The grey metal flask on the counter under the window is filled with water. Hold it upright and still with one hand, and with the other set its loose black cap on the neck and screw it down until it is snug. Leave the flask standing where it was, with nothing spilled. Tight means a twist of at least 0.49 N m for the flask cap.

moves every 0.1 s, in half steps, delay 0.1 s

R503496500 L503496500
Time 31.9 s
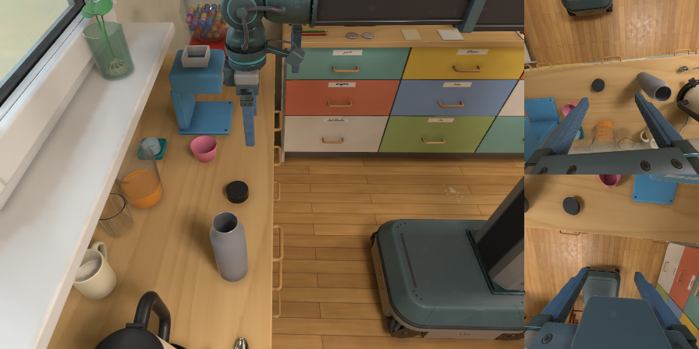C548 R519621449500600500504500600080e544558451 L492621386500600500496500400080e518558386

R502496497499498502500 L500496503502496501500
R506496492496494502500 L498496509504488505500
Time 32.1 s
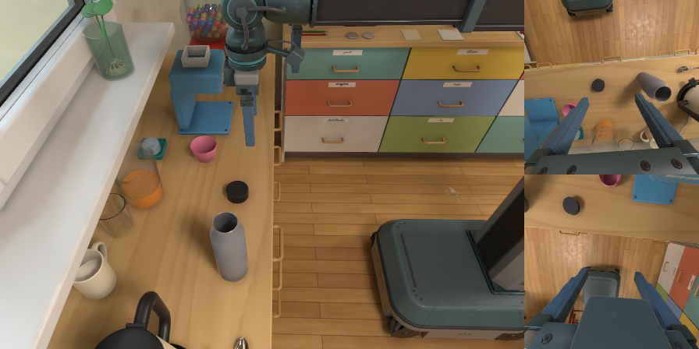C548 R519621449500600500504500600080e544558451 L492621386500600500497500400080e518558386

R509496484493486502500 L495494516509478512500
R510496477490480503500 L495492524514466515500
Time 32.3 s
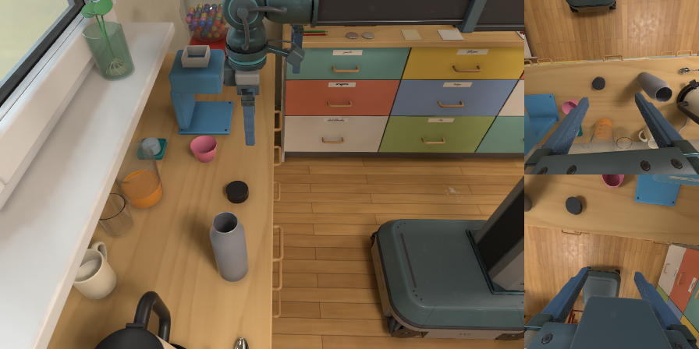C548 R519621447499600498501502600080e544558451 L491621387497600501502501400080e519558385

R512494471486474505500 L491490528518456519500
R514494465484470508500 L489486532523450520500
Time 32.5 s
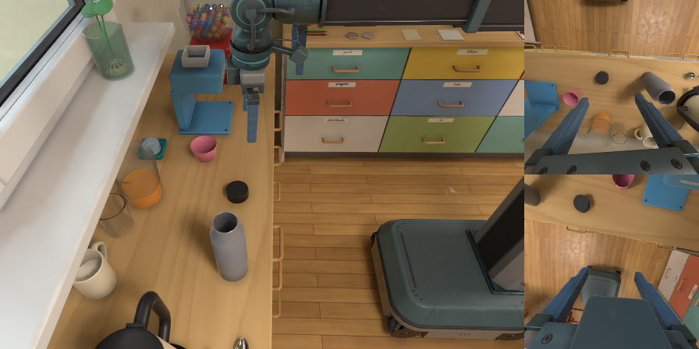C548 R520621445498600494493506600080e546558450 L490620390491599506515507401080e521558385

R515492464483468510500 L489482534526446519500
R516490462483468510500 L489478534528444519500
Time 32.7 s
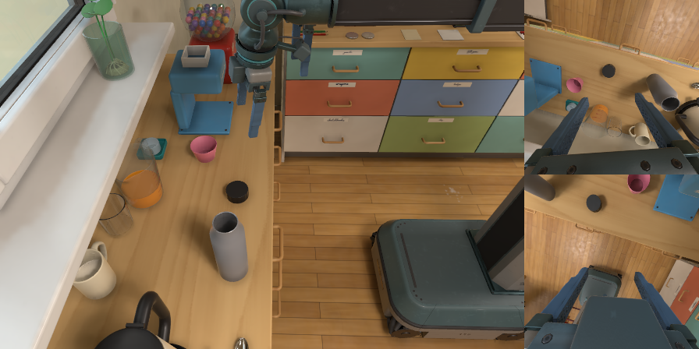C548 R521620441496599488481511598080e548558451 L489619393482598512532517407080e525558385

R515490464483470510500 L490474533532444517500
R515488464484470511500 L490470530535446516500
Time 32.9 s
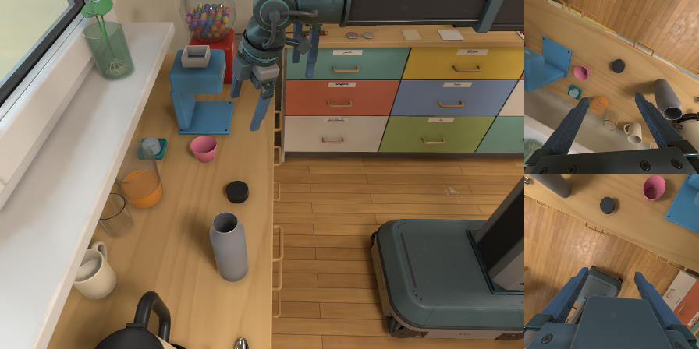C548 R523619437495598482470516594080e550558451 L488617397473595517549529418080e530558385

R516488462484470511500 L490468527536446515500
R516486462485470514500 L491464526539446512500
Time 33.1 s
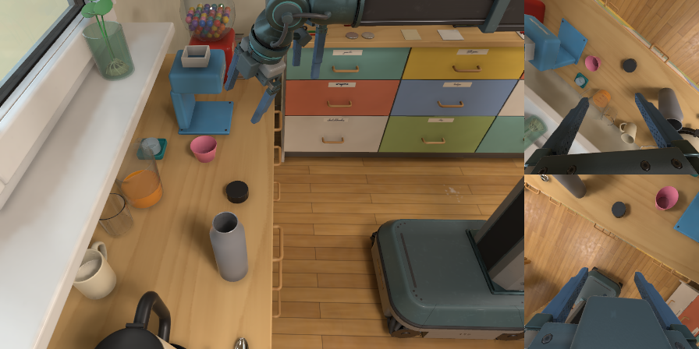C548 R524619433493597476459520589080e553558451 L486615400463590523562542433080e534558385

R515484464485472514500 L492462524542446511500
R516484465485472514500 L494458521543448510500
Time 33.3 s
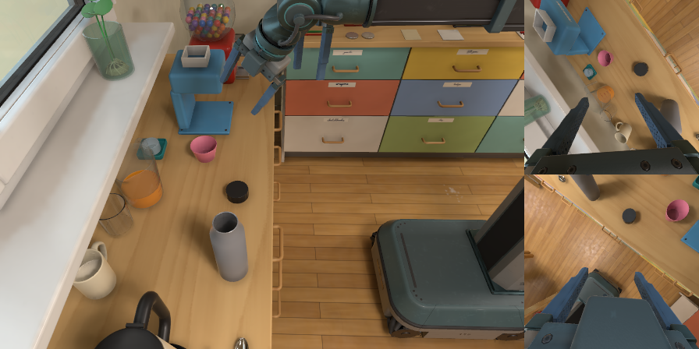C548 R525617429492595470449522583080e555558451 L485611403455585528571553453080e538558384

R515482466486472515500 L497456518546448509500
R515482466485472516500 L496452515547450508500
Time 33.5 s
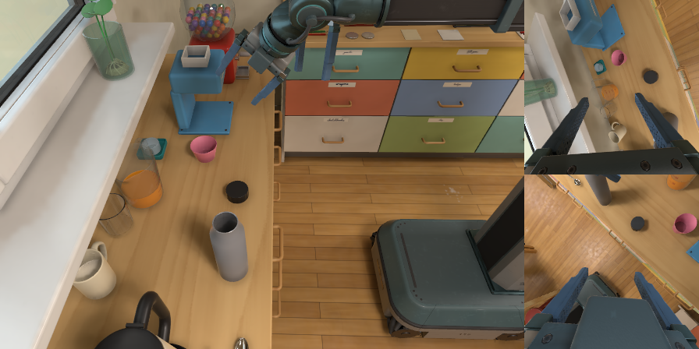C548 R527616426490593464440523576080e557558451 L484607405447579531576561476080e543558384

R515480466485474516500 L499450512550450507500
R515478466486474519500 L500450507551452506500
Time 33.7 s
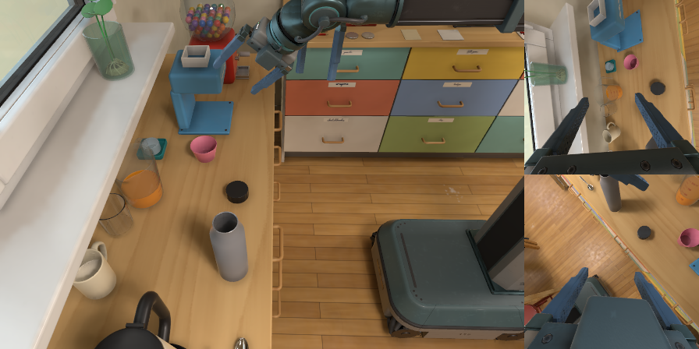C548 R528614422489590458431523569080e559558451 L484603406439572534576565501080e547558384

R517478468486474519500 L502448504555454504500
R516476469487474520500 L504446501556454505500
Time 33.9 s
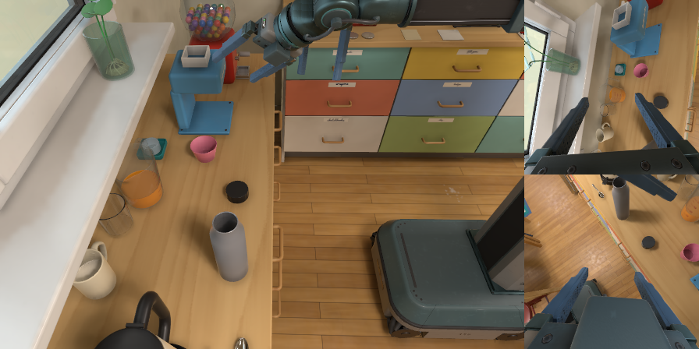C548 R529613419487587453423521561080e562558451 L484598407432564535573563526080e552558384

R516476469487476520500 L507444498558456503500
R516476469487476520500 L508444496558458503500
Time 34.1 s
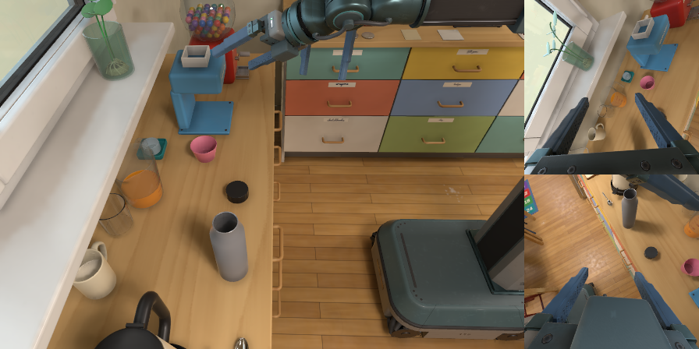C548 R531611415485584448417518552080e564558451 L484593407425556536566556550080e556558383

R514474471487478520500 L508444489560460503500
R516474472489478522500 L511444486562460504500
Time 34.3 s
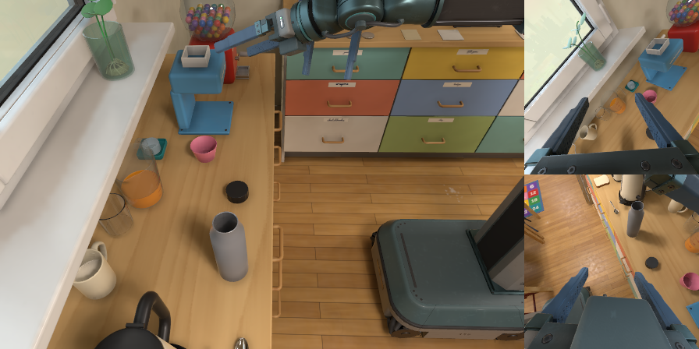C548 R532608412484580443411514544080e567558451 L485588406419547535556544570080e560558383

R516474475489480522500 L513446482559464505500
R514474478490482520500 L515452484555468504500
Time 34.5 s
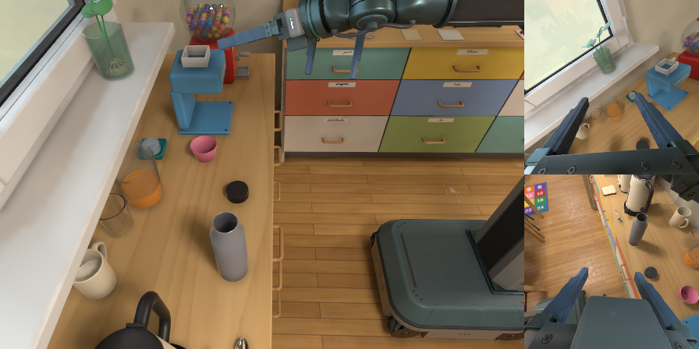C548 R534606409483577438407508537080e569558451 L486582404414539533545527585080e564558383

R510478483491486516500 L512462484543476503500
R510484487493490512500 L508472489530482503500
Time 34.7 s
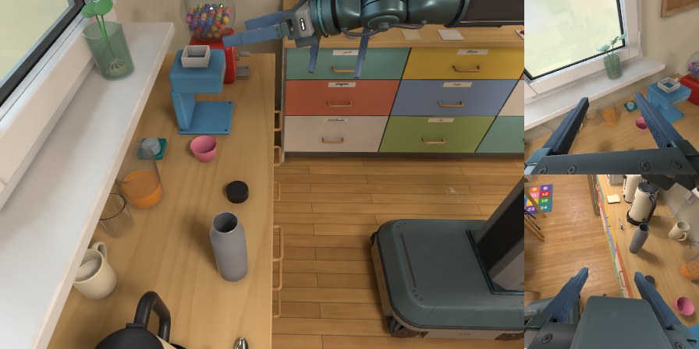C548 R535604407481573434405503531080e571558451 L487578402410532530535510593080e568558383

R506488492 L506480492519490502500
hold
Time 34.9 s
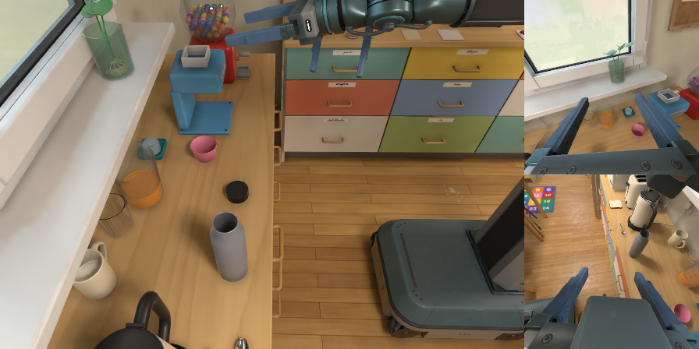C548 R535603406481571433404500528080e572558451 L487576401408529528530502595080e570558383

hold
hold
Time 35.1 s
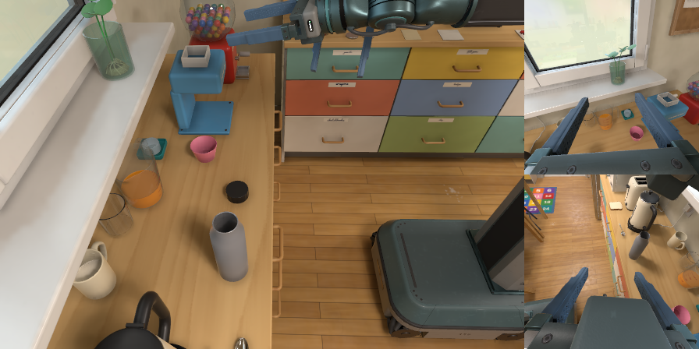C548 R535602406480571432404500528080e572558451 L488575401408528528529500596080e571558382

L503496502500500500500
hold
R503498500 L504498501
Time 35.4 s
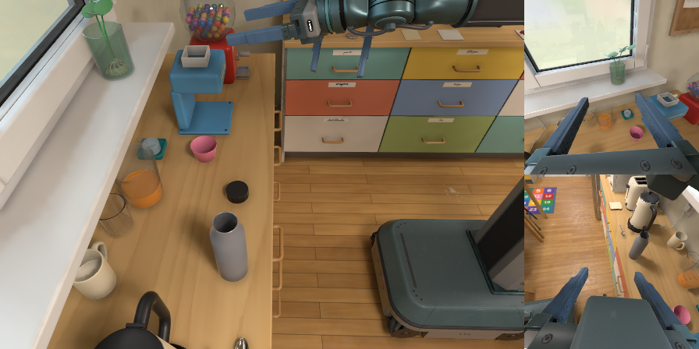C548 R535602406480571432404500528080e572558451 L488575401408528528529500596080e571558383

R502504501e500506500 L503504500e500506500
R502512501e499514502 L503510500e500514500
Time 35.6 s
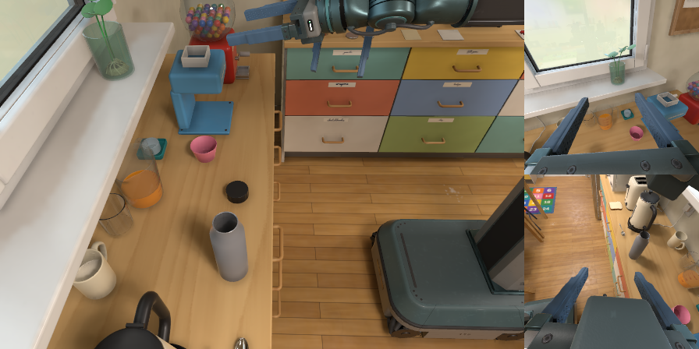C548 R535602406480571432404500528080e573558451 L488575401408528528529500596080e571558383

R502518501e499522502 L502518501e500522500
R503524500e502528501 L503524500e500528500
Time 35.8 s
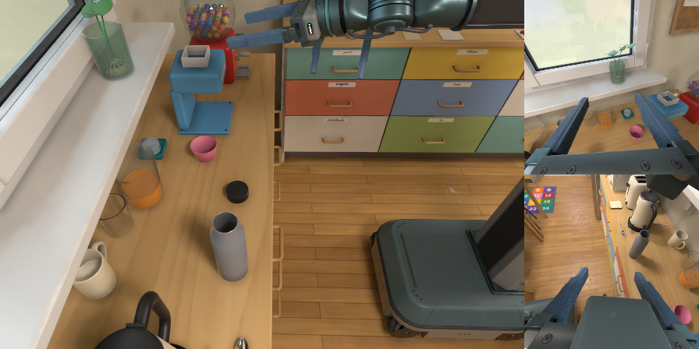C548 R535604406481571432404500528080e572559451 L488577401408528528529500596080e571559383

R503532500e502536501 L503532500e500536500
R504538501e500542500 L503538500e500542500
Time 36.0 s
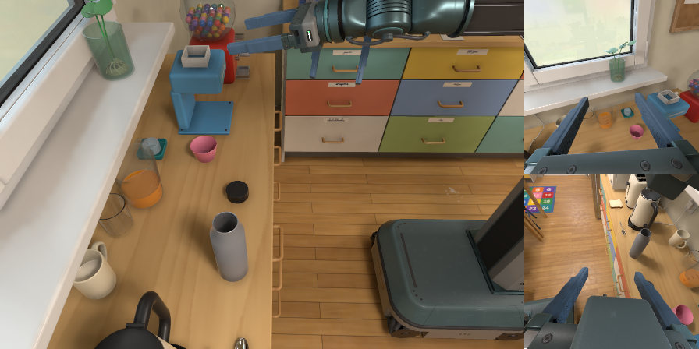C548 R535607406481571432404500528080e572562451 L488580401408528528529500596080e571562383

R504544501e501544498 L502544501e499544502
R503550500e500546497 L504550501e499546502
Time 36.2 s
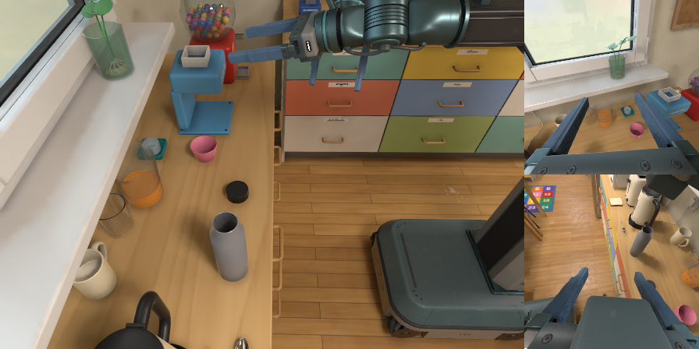C548 R535612406480571432404500528080e572566451 L488585401408528528529500596080e571566383

R503556500e496546495 L504556501e499546502
R503554500e498546496 L503552500e499546502
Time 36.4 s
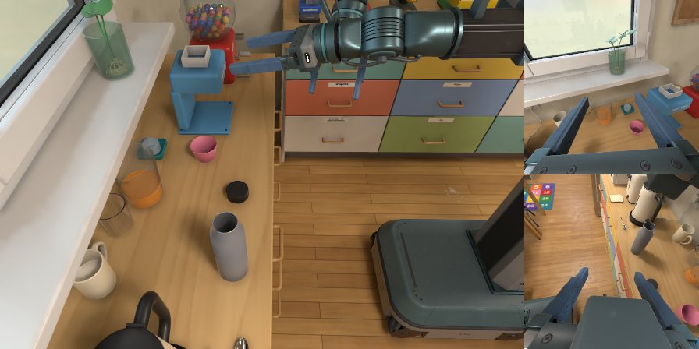C548 R535617406481572433404500528080e572571450 L488590401408529528529500596080e571571383

R502550501e498546499 L502548501e499546502
R502550501e498546499 L503548500e500546500
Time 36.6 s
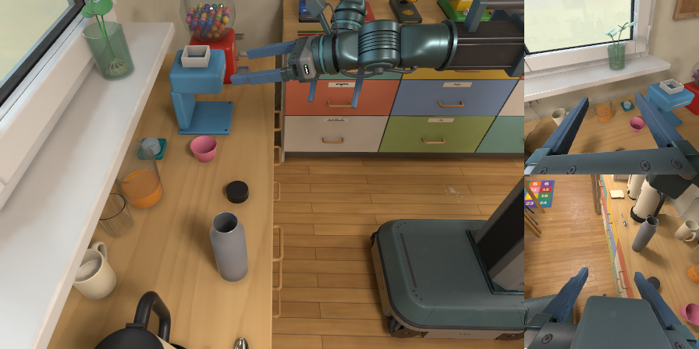C548 R536623406481572434404500528080e572576450 L488596401409529528529500596080e571576383

R502548501e500546500 L503548500e500546500
R503550500e498546499 L503548500e500546500
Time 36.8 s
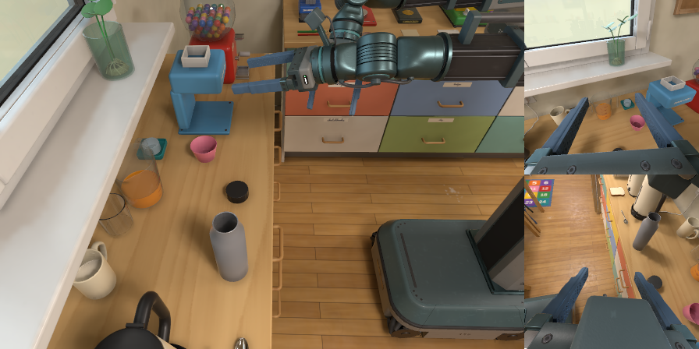C548 R535628406481572434404500528080e572581450 L488601401409529528529500596080e571581383

R503550500e498546499 L502548501e499546502
R503550500e498546499 L502548501e499546502
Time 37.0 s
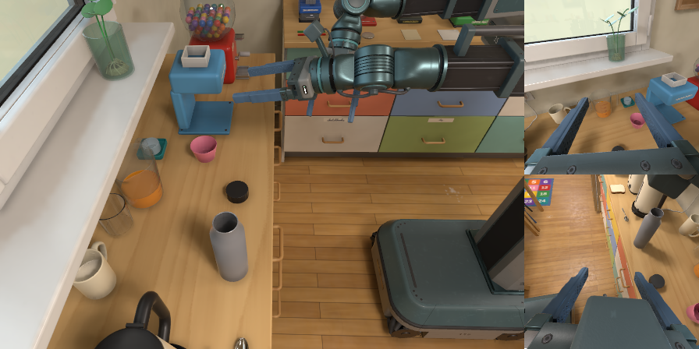C548 R535633406481572434404500528080e572586450 L488606401409529528529500596080e571586383

R502550501e500546500 L503548500e500546500
R502550501e498546499 L503548500e500546500
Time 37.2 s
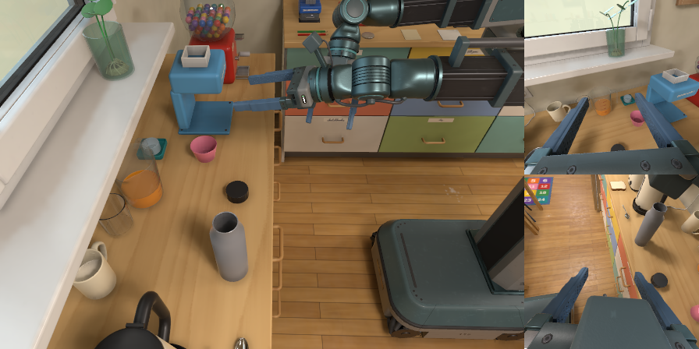C548 R536638406481572434404500528080e572591450 L488611401409529528529500596080e571591383

R502550501e498546499 L503548500e500546500
R503550500e498546499 L502550501e499546502
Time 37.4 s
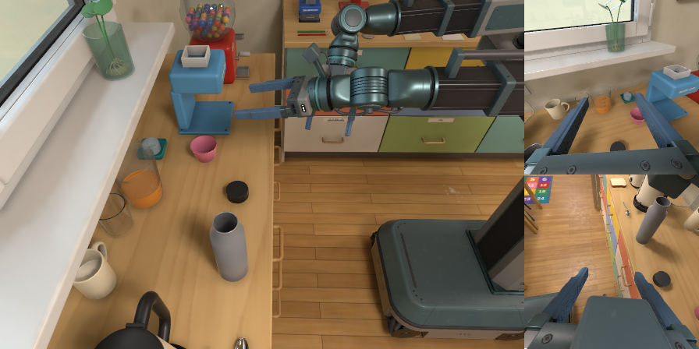C548 R535643406481572434404500528080e572596450 L488616401409529528529500596080e571596383

R503548500e500546500 L502546501e499546502
R503548500e500546500 L502546501e500546500
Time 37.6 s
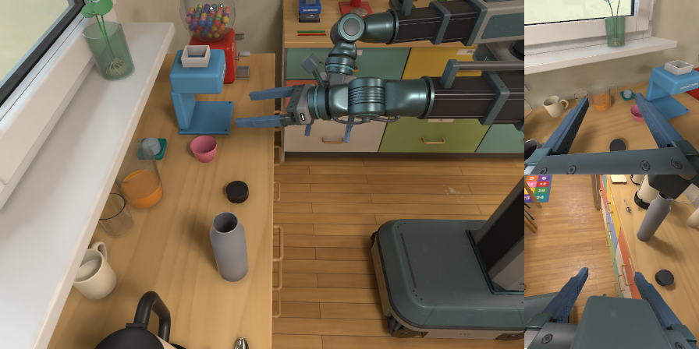C548 R536648406481572434404500528080e572601450 L488621401409530528529500596080e571601383

R502550501e498546499 L503548500e500546500
R502550501e498546499 L503550500e500546500
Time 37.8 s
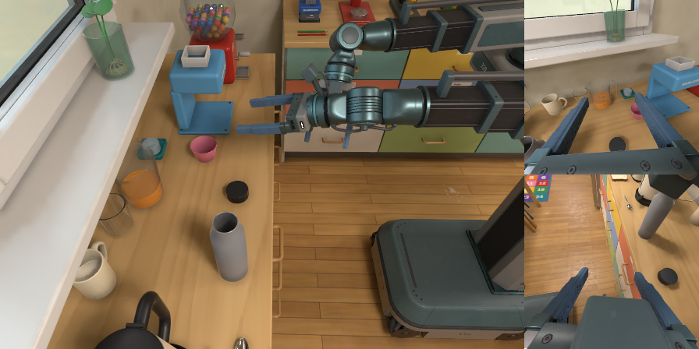C548 R536652406481572433404500528080e572606450 L488626401409529528529500596080e571606383

R502552501e498546499 L503550500e500546500
R502550501e498546499 L503550500e499546502
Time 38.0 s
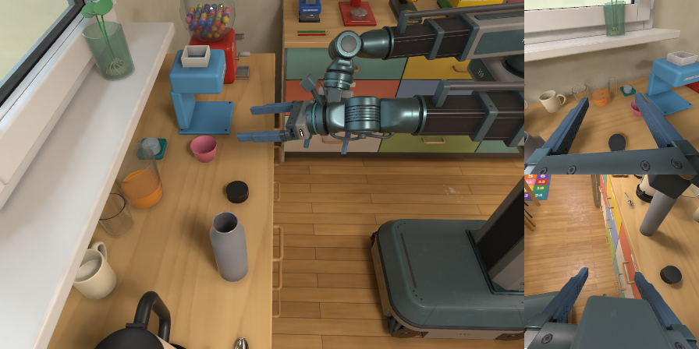C548 R536657406481572434404500528080e572611450 L488631401409529528529500596080e571611383

R501550498e498546499 L503548500e499546502
R503550500e498546499 L502548501e499546502
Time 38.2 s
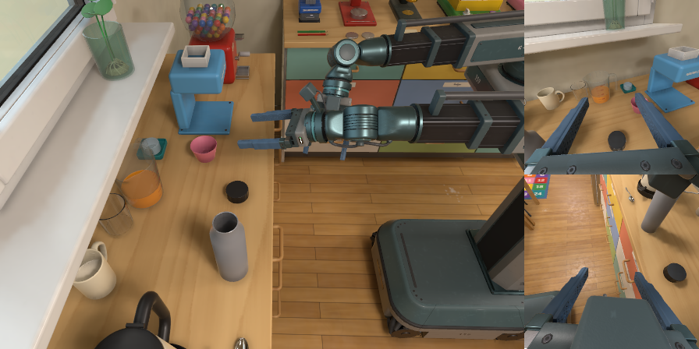C548 R536663406481572434404500528080e572616450 L488636401409530528529500596080e571616383

R503550500e500546500 L502548501e499546502
R502548501e500546500 L502546501e500546500
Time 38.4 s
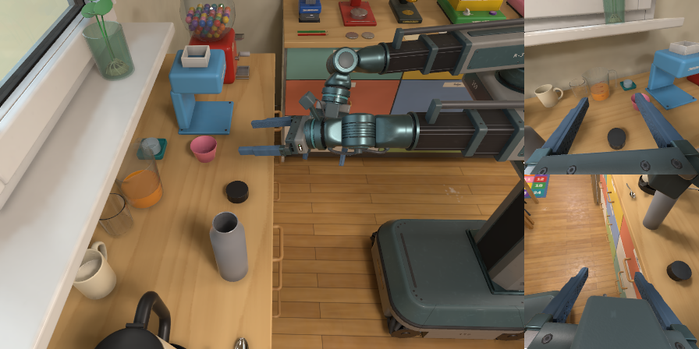C548 R536668406481572434404500528080e572621450 L488641401409530528529500596080e571621383

R500550500e498546499 L503548500e500546500
R502548501e500546500 L503546500e500546500
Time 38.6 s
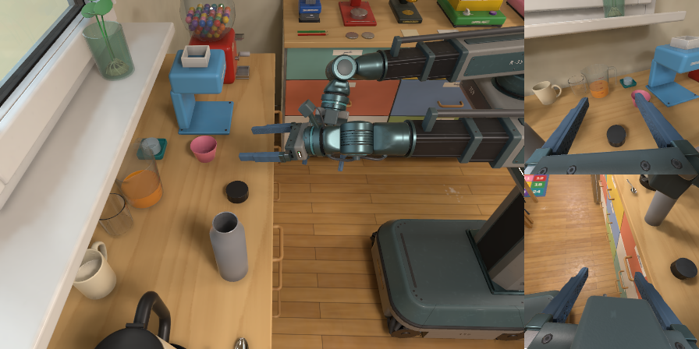C548 R536672406481572433404500528080e572626450 L488646401409529528529500596080e571626383

R503548500e500546500 L503548500e500546500
R502548501e500546500 L500546500e499546502
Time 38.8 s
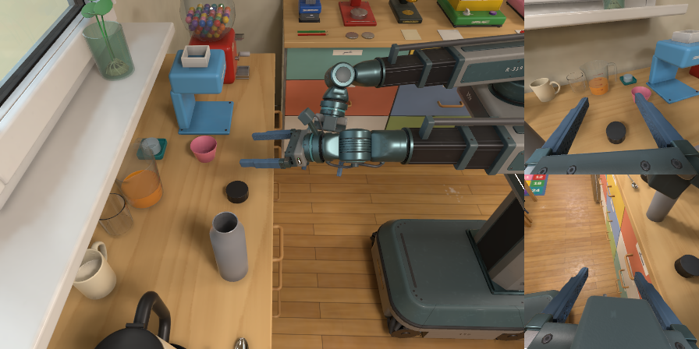C548 R536677406481572433404500528080e572631450 L488651401409529528529500596080e571631383

R500550500e498546499 L500548500e497546500
R502550501e498546499 L502548501e500546500
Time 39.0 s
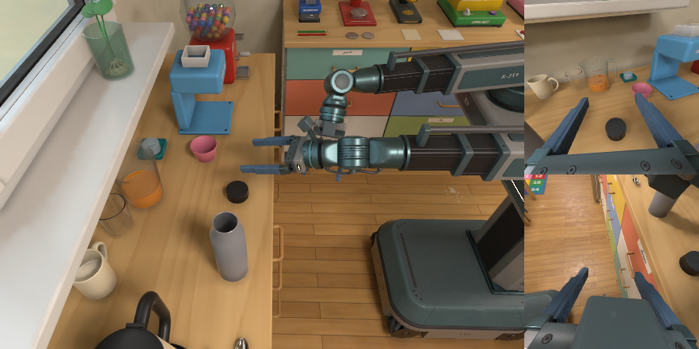C548 R535682406481572433404500528080e572636450 L488656401409529528529500596080e571636383

R503550500e500546500 L503548500e500546500
R503550500e500546500 L503548500e500546500
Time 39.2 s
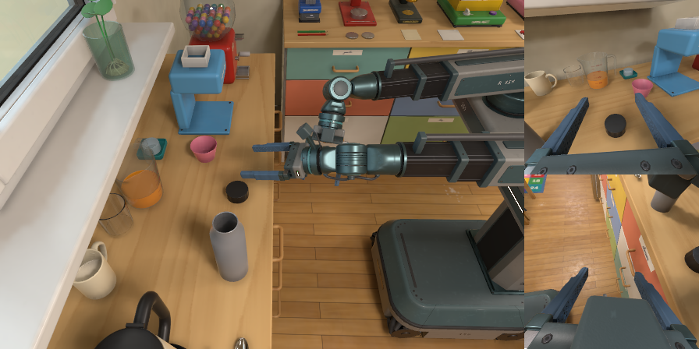C548 R535687406481572433404500528080e572641450 L488661401409529528529500596080e571641383

R502548501e500546500 L503546500e500546500
R502542501e500546503 L502542501e502546501
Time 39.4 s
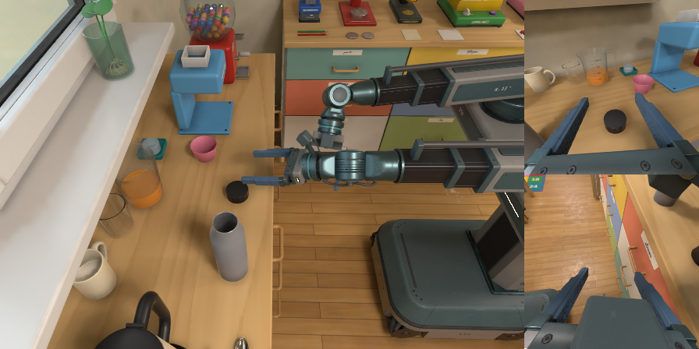C548 R536692406481572434404500528080e572646450 L488666401409529528529500596080e571646383

R502536501e501544506 L502534501e502544501
R503528500e500534503 L502526501e502534501
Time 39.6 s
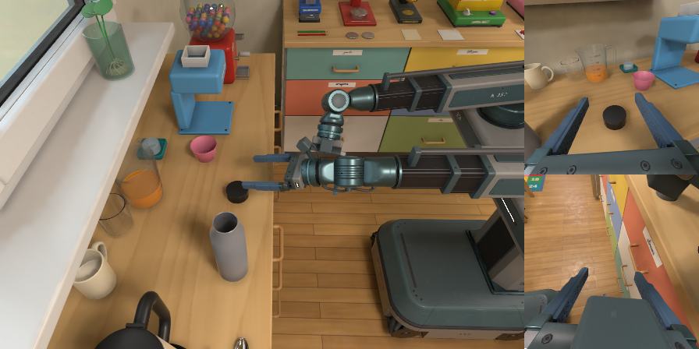C548 R536697406481571433404500528080e572651450 L488670401408528528529500596080e571651383

R503518500e500522500 L503518500e500522500
R501508498e500512500 L503510500e500512500
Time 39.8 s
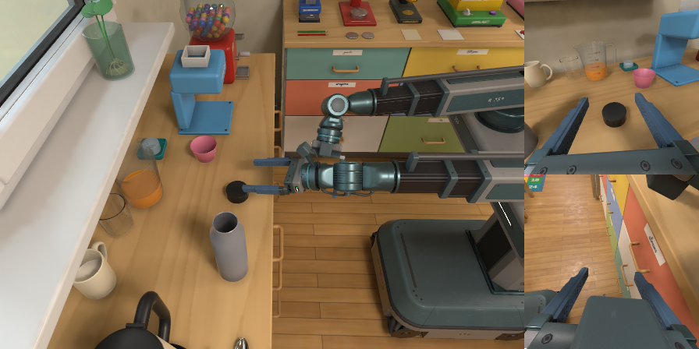C548 R536700406480571432404500528080e573655451 L488673401408528528529500596080e571655383

R500502500e499506502 Le500506500
hold
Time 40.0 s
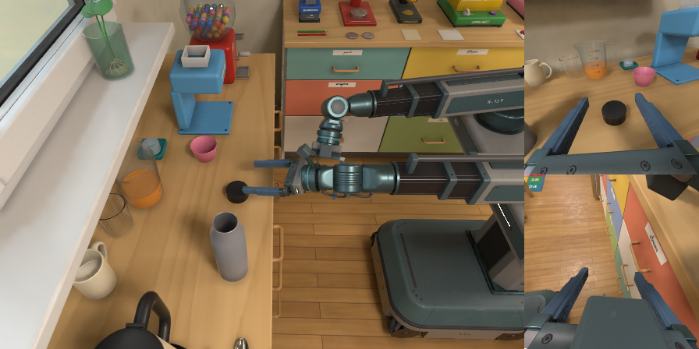C548 R536701406480571432404500528080e573656451 L488674401408528528529500596080e571656383

hold
R502500501 L502500501
R502512501e500514500 L502510501e500514500
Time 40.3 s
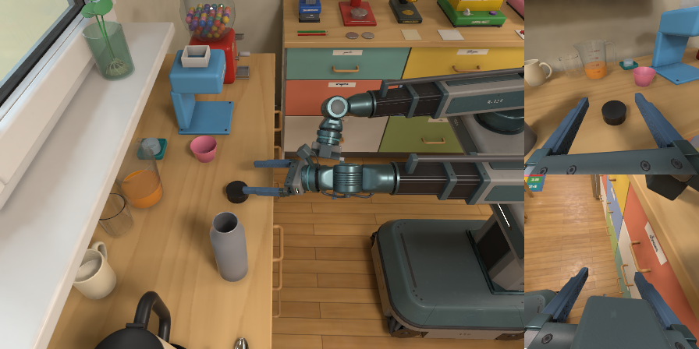C548 R535701406480571432404500528080e572656451 L488674401408528528529500596080e571656383

R503528500e500530500 L502526501e500530500
R503544500e500542497 L501544498e500542500
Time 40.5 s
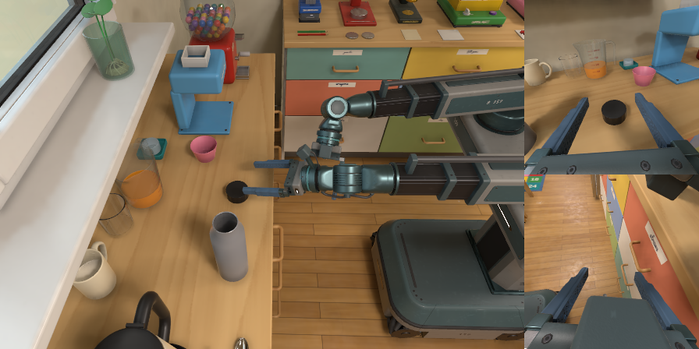C548 R535702406480571432404500528080e572657451 L488675401408528528529500596080e571657383

R503554500e498546496 L501554498e497546500
R500556500e498546496 L503556500e499546502
